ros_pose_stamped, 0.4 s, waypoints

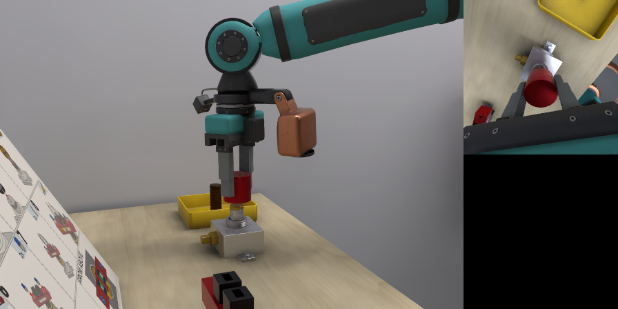R 409 -349 109, 1 1 -100, -96 -29 -1, 46. Camera 873 197 301, -63 -75 -19, -77 64 -2
pose: {position: {x: 0.4087, y: -0.3491, z: 0.1093}, orientation: {x: -0.804, y: 0.595, z: 0.000, w: 0.004}}
gripper: {position: 0.0464}

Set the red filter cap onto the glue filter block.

pose: {position: {x: 0.4106, y: -0.3505, z: 0.0886}, orientation: {x: -0.876, y: 0.482, z: 0.000, w: 0.003}}
gripper: {position: 0.0364}
